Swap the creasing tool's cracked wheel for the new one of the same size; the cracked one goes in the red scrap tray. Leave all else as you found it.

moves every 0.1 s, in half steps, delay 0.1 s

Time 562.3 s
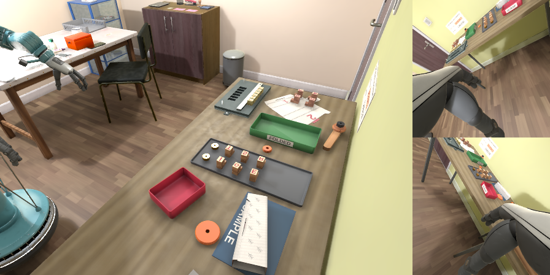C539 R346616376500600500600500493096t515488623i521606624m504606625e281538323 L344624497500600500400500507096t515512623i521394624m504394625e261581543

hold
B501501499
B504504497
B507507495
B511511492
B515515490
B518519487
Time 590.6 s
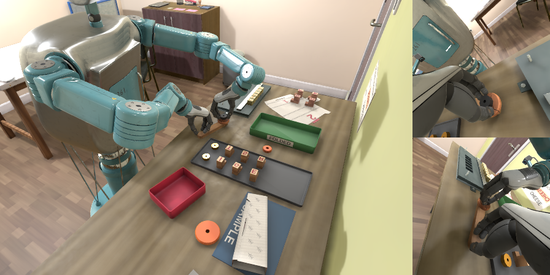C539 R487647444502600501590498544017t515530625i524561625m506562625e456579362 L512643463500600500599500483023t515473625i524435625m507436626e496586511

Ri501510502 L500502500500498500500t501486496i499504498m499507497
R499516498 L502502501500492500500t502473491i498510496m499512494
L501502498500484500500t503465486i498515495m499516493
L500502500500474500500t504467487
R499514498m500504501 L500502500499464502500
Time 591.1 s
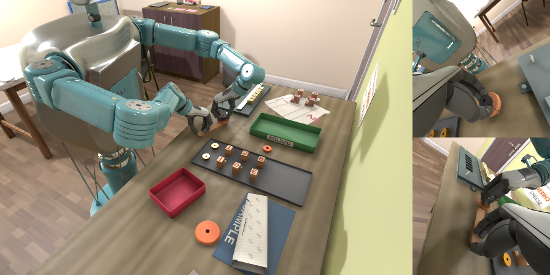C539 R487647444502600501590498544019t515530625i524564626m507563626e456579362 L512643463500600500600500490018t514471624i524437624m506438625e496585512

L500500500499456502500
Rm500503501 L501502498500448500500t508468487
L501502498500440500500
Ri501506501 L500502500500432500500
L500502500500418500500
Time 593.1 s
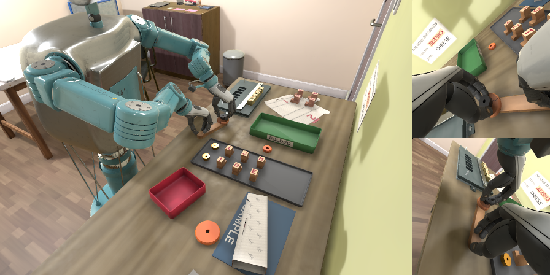C539 R487647444501600501590498544018t515530625i524564625m506563625e456579362 L512643463500600499404500528021t513474624i524437625m506438625e484604544

Lt501502500i500497500m500498500
Lt502506500i500494500m500492500
Lt501504500m500492500
hold
Ri501503502 L504502501i500499501m500498500
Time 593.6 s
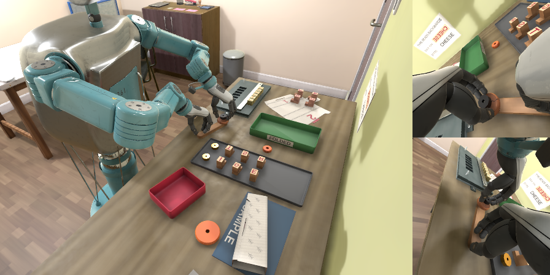C539 R487647444502600501590498544019t515530625i524564625m506563625e456579362 L511643463500600500403500525033t515478624i524430625m506430625e484605543

Lm500501500
L504502501t500499500
Rm500502501
Ri501504501
Li500499500
L502502501500504500500
L502502499500526500500
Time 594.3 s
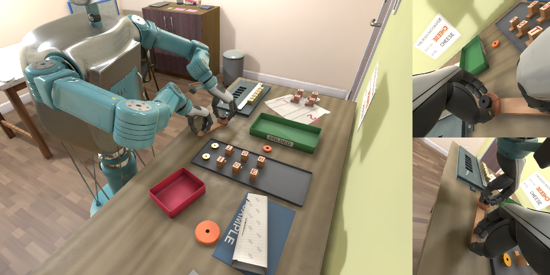C539 R487647444502600501590498544018t515530625i524563626m506564626e456579362 L512643463500600500403500525033t515478624i524429626m506429625e484605543

Ri501505501 L500502500500556500500
Ri500505500m500501500 L502500501500584500500
L500500500499604502500e494452555
L502500501499604502500e505438539
Rm501500501 L502500501498596501500e515430519
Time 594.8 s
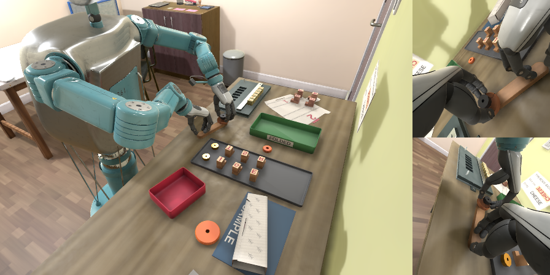C539 R487647444502600501590498544019t515530625i524563625m506564625e456579362 L511644463500600501438499579034t515477624i524428626m506429625e482598553

Ri501504501 L504498501498590499500
L504498501500588500500
L502500499499590502500
L502500499499596502500
Ri500504502 L501500498498604499500
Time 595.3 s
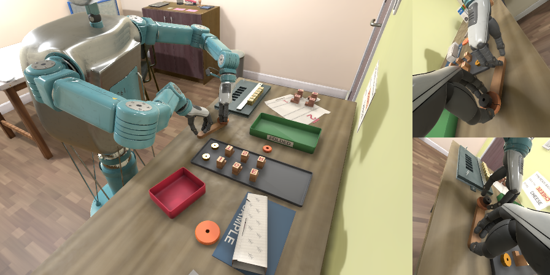C539 R487647444502600500590498544019t515530625i524563625m507564625e456579362 L512643464500600501515499599034t515477624i524428626m506429625e487589551

L499500498498612499500e533500412
L501500498500616500500
Rm500500501 L502500499500616500500
L500502500500616500500i500502500m500501500
L500500500502604499500t500496500i500506500m500505500e513482402
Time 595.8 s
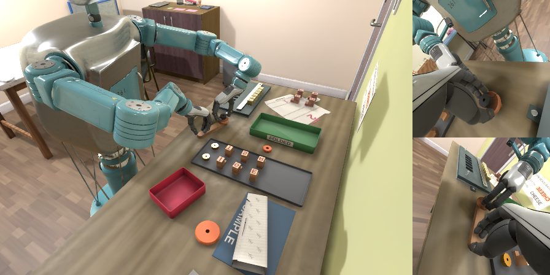C539 R487647444502600501590498544018t515530625i524563625m507563625e456579362 L512643463500600499592501540034t515477624i524428626m506429625e494590528

Rm499500501 L502500501502584499500i500506500
L502502501502534499500t500496500i500507499m500505500
L502502501501476498500t500496500m500505500
Ri501504501 L502502501501428498500t500496500i500501500
Rm500501501 L502502501500400500500t500496500m501500500e491510593
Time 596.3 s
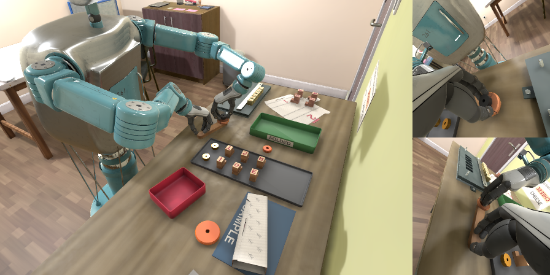C539 R487647444502600501590498544018t515530625i523563626m506563626e456579362 L512643463500600500599500510022t515473624i524436625m506435626e496588516

L502502501500386500500t500496499i499503500m500503499
L502502501500382500500t501488497i499508498m500507497
L502502501499382502500t502481494i498511497m499511496e469502608
L504502501498382501500
L502502501498390499500t502480494i498511497m499511496
